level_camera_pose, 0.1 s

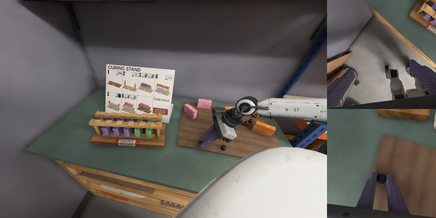R 185 505 353, -42 91 4, 10 0 99, 21. L -415 128 121, 0 100 0, 81 0 59, 128. Base. Head -36 40. Camera 533, 0 64 77, 100 0 0
R546626338458591504510500599021 L396532280500600500581500559128 B500500500 E500500

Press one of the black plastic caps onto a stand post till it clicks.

R546626338458591504510500599000
